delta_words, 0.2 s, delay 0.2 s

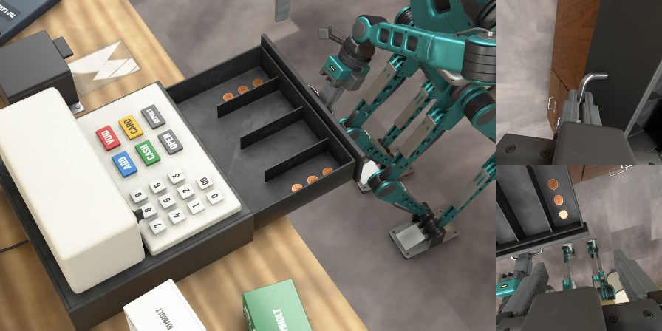R 49 1289 1269, 0 100 0, -43 0 90, 94. L 172 1475 1131, -41 88 -25, -75 -48 -46, 8. Camera 1511, 0 84 55, 100 0 0

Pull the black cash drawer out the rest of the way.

R right 0 L right 4 up 9 away 3 tipright 1 open 16
